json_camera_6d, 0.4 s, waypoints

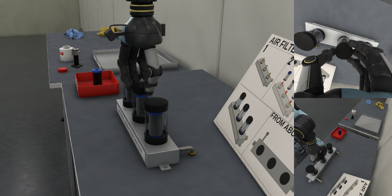R -11 -40 871, 0 93 36, -49 -31 82, 49, tips 0 -34 175, 30 22 176, 0 39 178, -30 24 177. Camera 425, 0 -93 -36
{"arm": {"position": [-0.011, -0.040, 0.871], "rotation": [-0.874, 0.178, -0.451, -0.485, -0.313, 0.816], "gripper": 0.049, "thumb": [0.000, -0.034, 0.175], "index": [0.030, 0.022, 0.176], "middle": [0.000, 0.039, 0.178], "ring": [-0.030, 0.024, 0.177]}}

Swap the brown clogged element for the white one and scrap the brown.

{"arm": {"position": [-0.012, -0.040, 0.873], "rotation": [-0.951, -0.109, 0.289, 0.309, -0.346, 0.886], "gripper": 0.034, "thumb": [0.000, -0.009, 0.167], "index": [0.030, 0.017, 0.175], "middle": [0.000, 0.018, 0.174], "ring": [-0.030, 0.017, 0.175]}}
